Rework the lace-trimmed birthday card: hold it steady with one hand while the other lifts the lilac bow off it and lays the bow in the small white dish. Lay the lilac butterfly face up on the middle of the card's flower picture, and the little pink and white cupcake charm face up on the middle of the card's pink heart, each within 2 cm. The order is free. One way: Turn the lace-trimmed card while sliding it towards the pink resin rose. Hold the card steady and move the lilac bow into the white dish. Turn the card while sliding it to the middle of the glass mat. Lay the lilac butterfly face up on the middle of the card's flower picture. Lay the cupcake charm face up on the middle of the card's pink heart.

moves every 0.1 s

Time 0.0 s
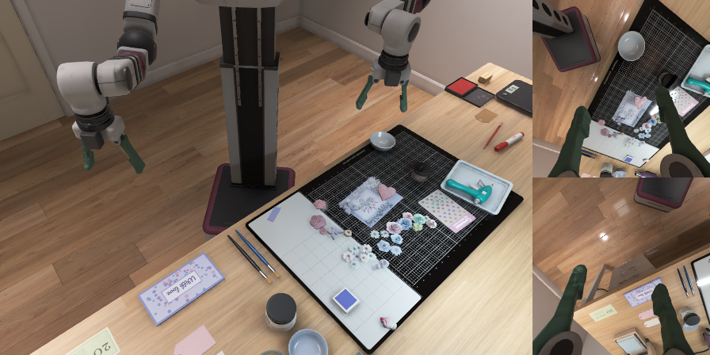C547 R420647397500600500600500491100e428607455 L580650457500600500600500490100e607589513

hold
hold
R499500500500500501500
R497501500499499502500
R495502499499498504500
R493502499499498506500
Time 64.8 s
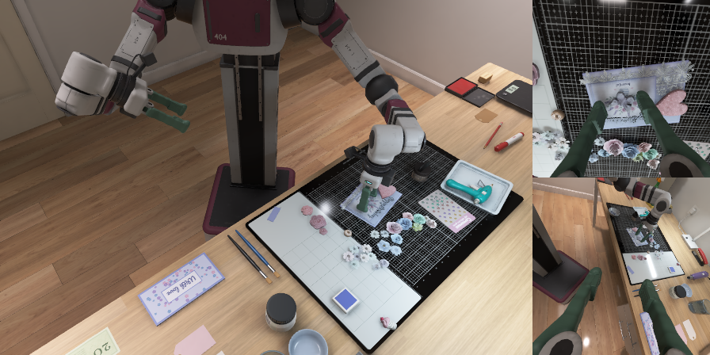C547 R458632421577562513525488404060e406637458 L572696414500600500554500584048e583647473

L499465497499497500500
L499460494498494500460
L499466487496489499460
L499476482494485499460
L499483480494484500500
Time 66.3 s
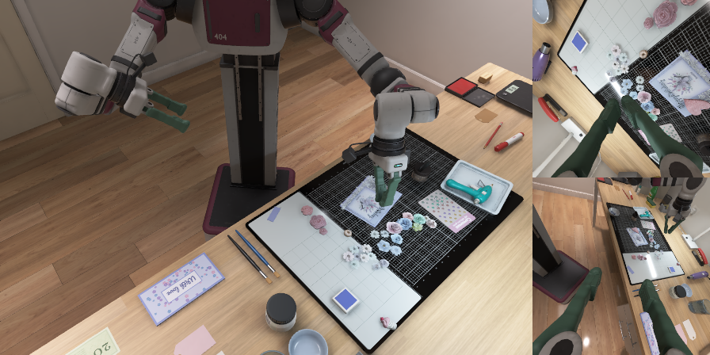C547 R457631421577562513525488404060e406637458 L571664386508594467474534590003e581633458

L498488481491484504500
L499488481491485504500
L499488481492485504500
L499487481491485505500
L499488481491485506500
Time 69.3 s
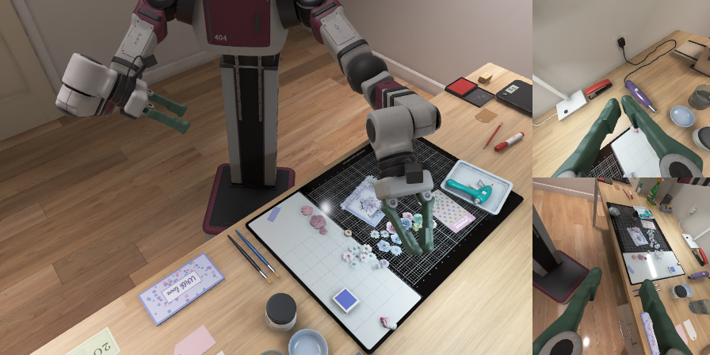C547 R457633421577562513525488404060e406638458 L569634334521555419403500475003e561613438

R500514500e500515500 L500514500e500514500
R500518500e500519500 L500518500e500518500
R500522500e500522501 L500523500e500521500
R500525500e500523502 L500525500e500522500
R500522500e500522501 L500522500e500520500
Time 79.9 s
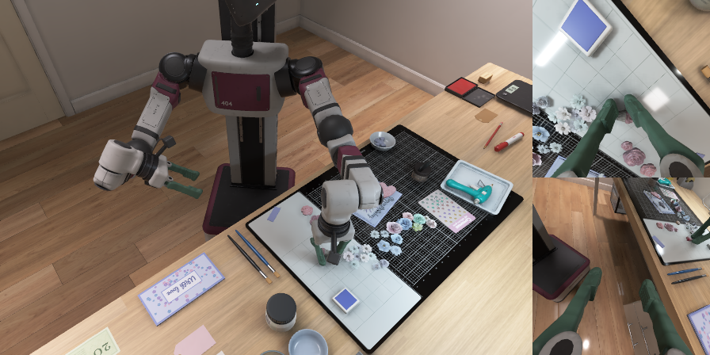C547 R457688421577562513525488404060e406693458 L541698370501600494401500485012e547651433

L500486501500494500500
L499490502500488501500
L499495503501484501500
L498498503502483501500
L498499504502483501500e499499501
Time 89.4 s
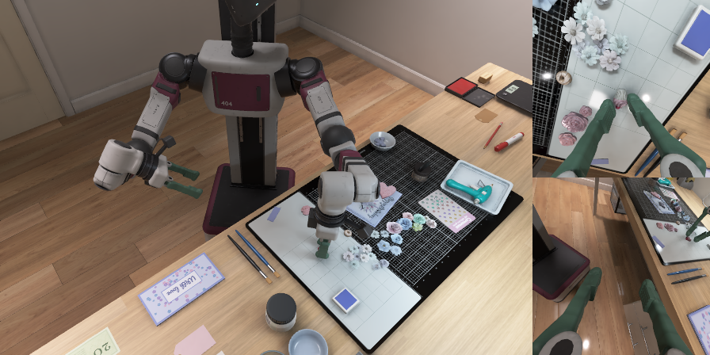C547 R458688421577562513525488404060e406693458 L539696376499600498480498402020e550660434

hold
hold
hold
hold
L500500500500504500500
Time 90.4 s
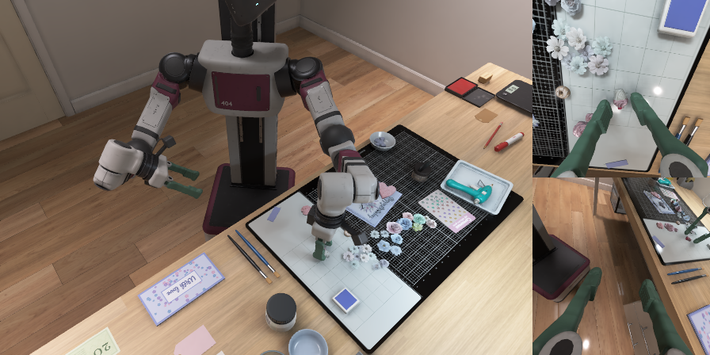C547 R457688421577562513525488404060e406693458 L538697376500600499455499411030e549659434

L499501500500517500500
L499501501501516500500
L500501501500514500500
L500503500500511500500
L501505500500507500500
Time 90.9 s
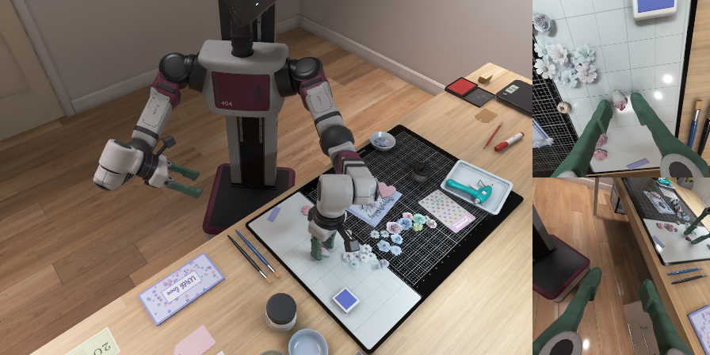C547 R458688421577562513525488404060e406693458 L538698376500600500431499428030e549659434

L500506500
L500505500
L500503500
hold
L500503500501500500489
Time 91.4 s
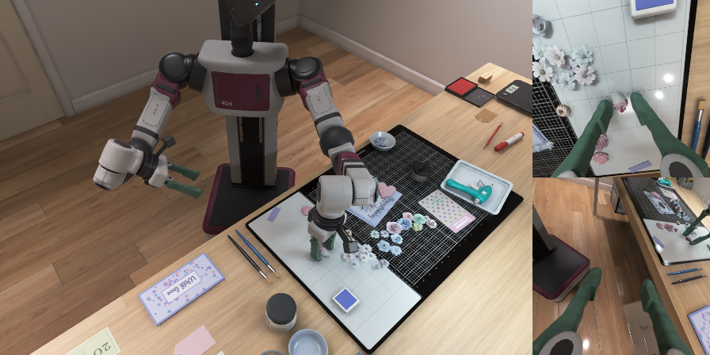C547 R457688422577562513525488404060e406693458 L538699377500600499430499429030e549661434

hold
hold
hold
hold
hold
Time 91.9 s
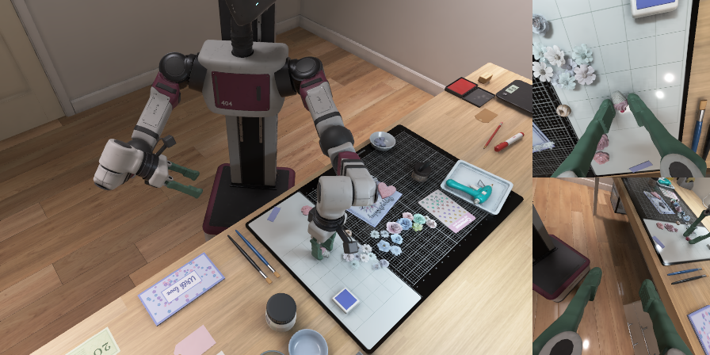C547 R458688422577562513525488404060e406693458 L538699377500600500429500429021e549660434

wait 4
L499501500
L499500500
L500499499
L500498499
L500496500
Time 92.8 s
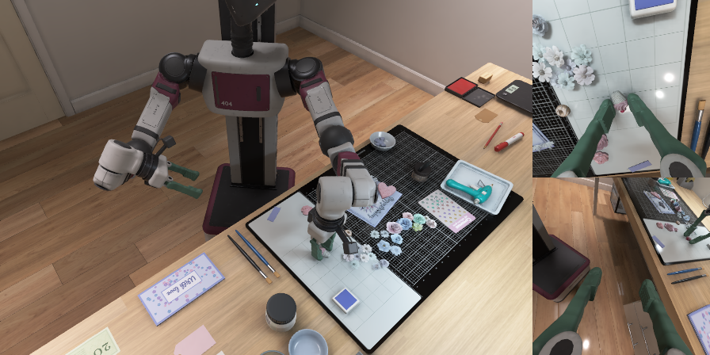C547 R457688421577562513525488404060e406693458 L538699376500600500429500429021e549659434

L500495501
L500494500
L500494500
hold
hold
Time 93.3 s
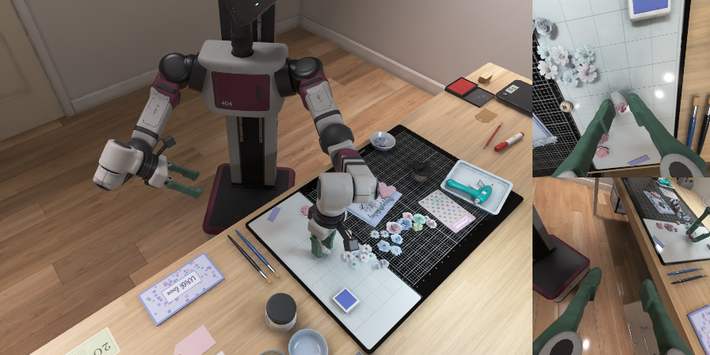C547 R457688421577562513525488404060e406693458 L538696377500600500430500429021e549658433

hold
L503495501496500505500
L505491501492500510500
L507491503489500509500
L509491505487500506500
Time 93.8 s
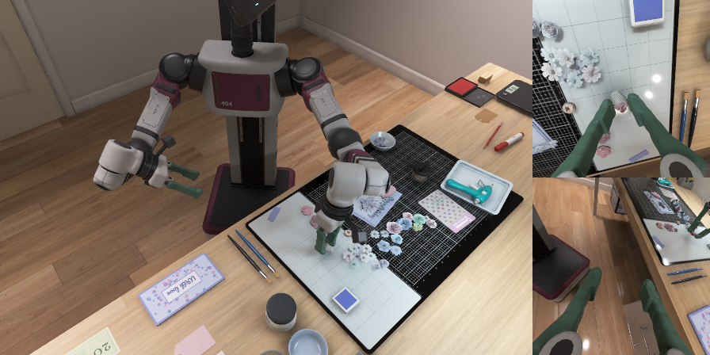C547 R458688421577562513525488404060e406693458 L540693377490599489430485430021e557665436

L516492511488500505500
L526494517491500504500
L533496522495500502500
L535496525498500501500
L534497527499501500500
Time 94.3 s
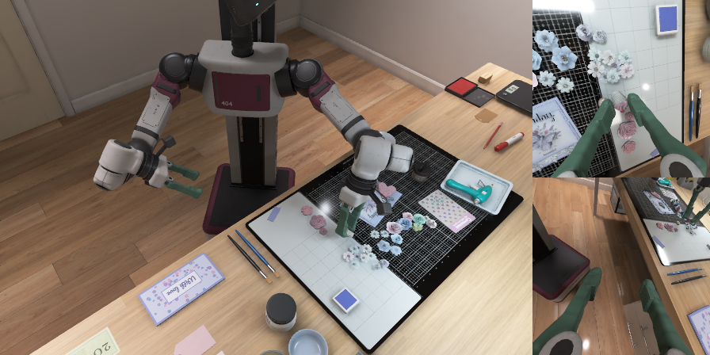C547 R458688421577562513525488404060e406693458 L554690387485595474432470433021e577673447

L533498528500501499500
L532499529502500498500
L532500531503500498500
L530501532504501497500
L529500533506501497500
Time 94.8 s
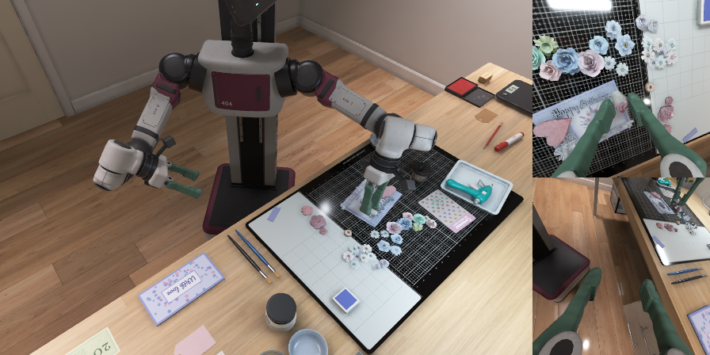C547 R458688421577562513525488404060e406693458 L571690404488596476429475434021e594671463

L527500535507500496500
L525501536508500495500
L523501535509501495500
L521501533509501495500
L516503525508500496500
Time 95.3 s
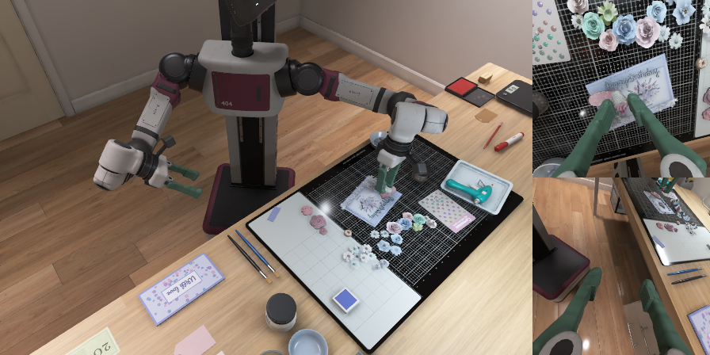C547 R458688421577562513525488404060e406693458 L585690423496599490427490432021e603663478

L511505517506500497500
L505504508504500498500
hold
hold
L500507500501500500500
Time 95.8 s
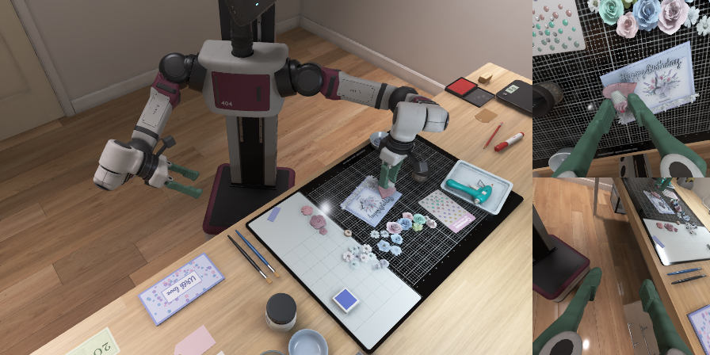C547 R457688421577562513525488404060e406693458 L587692428499600496427497432021e604662481

L499513500502500500500
L499514500
L500510500501500499508
L500505501
hold
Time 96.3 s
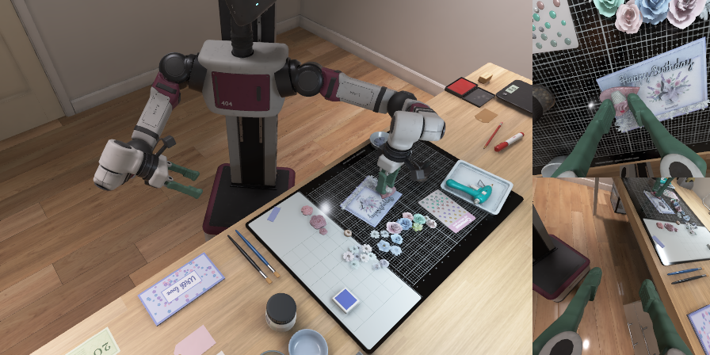C547 R458688421577562513525488404060e406693458 L587697428500600499427499432021e604665480

hold
hold
hold
hold
hold
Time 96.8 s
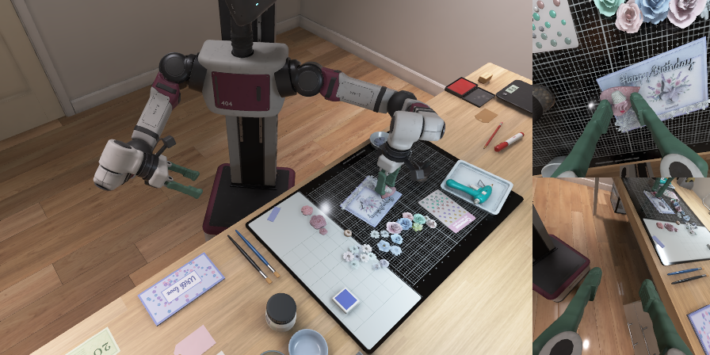C547 R458688421577562513525488404060e406693458 L587697428500600499427499432029e604665480

L500491500499500501500
L500482500498500501540
L500471503497500501500
L502463506496500501500
L505460514
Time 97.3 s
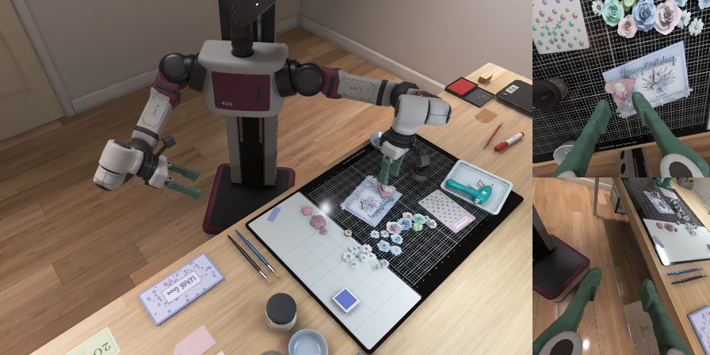C547 R458688421577562513525488404060e406693458 L588685429498600494427495432038e605657483

L507460521500500499500
L508462524502500499500
L508465523
L507473518503500499500e492461524
L504480513e494477512
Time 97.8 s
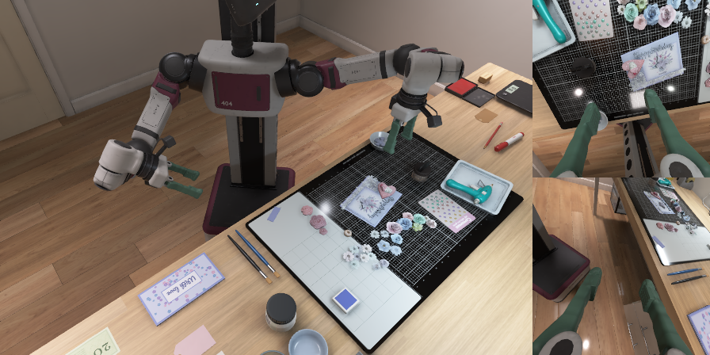C547 R458688422577562513525488404060e406693458 L592665441500600496427497432069e604635495

L502490507502500500500e497490505
hold
L501500500
hold
hold
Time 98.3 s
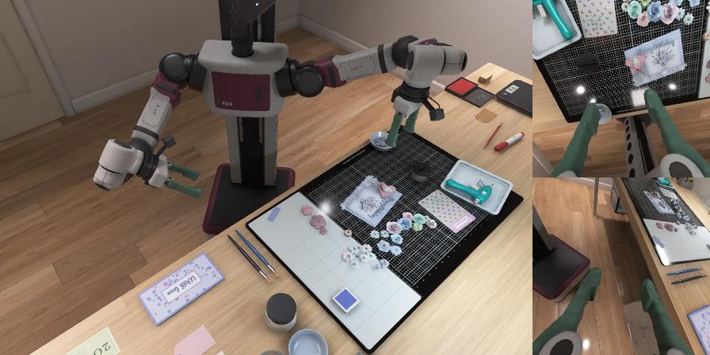C547 R457688421577562513525488404060e406693458 L592663442500600498427499432069e603631497

hold
hold
hold
hold
hold
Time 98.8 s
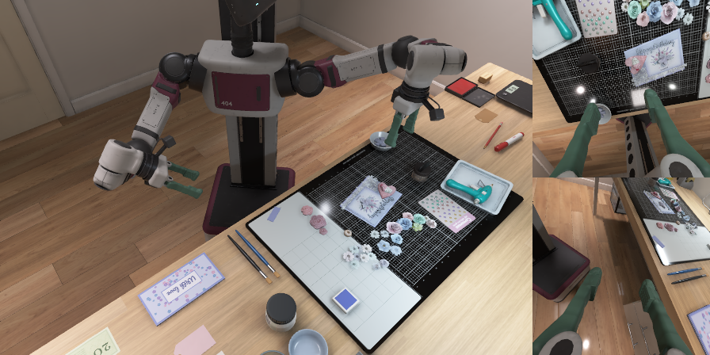C547 R457688421577562513525488404060e406693458 L592663442500600498427499432069e603631497

hold
hold
hold
hold
hold
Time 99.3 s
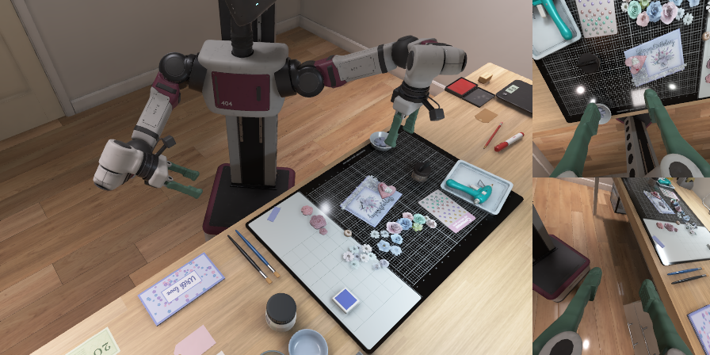C547 R457688421577562513525488404060e406693458 L592663442500600498427499432069e603631497

done
